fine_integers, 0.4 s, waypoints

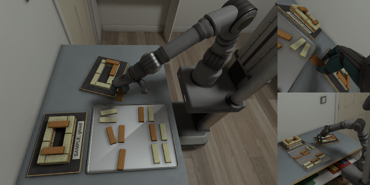R 526 156 76, 3 0 -100, 99 -12 3, 10, tips 13 23 105, 13 55 106, 6 37 54. Base. Camera 498 519 631, -8 -55 -83, -100 6 6
52577,15618,7647,23302,20690,336,1025,1294,2282,10466,1275,5458,10567,572,3676,5391,0,0,0

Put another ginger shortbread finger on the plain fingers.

57976,7132,7194,24825,18827,271,0,1374,3338,10239,1476,4436,10315,571,3778,5319,-9,6,1
